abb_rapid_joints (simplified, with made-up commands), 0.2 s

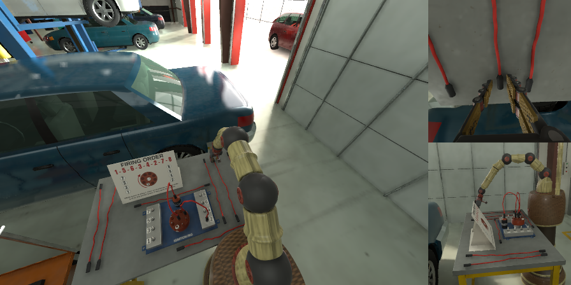R joints 7 46 33 65 6 18 -12, 778 -82 28, 30 0 -95, 1 100 0, 36. Torso joints 387. Base. Camera 59 164 1013, 66 -23 -72, -32 -95 0
MoveAbsJ [7.0,45.9,32.8,65.5,6.1,18.3,-11.7], v10, fine, tool0;
g_MoveTo 35.7;
Set_torso [387.4];
Set_base [0.0,0.0,0.0];

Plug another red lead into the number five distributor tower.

MoveAbsJ [7.0,47.1,32.9,64.8,6.1,17.7,-11.7], v60, fine, tool0;
Set_base [0.1,-0.1,0.0];
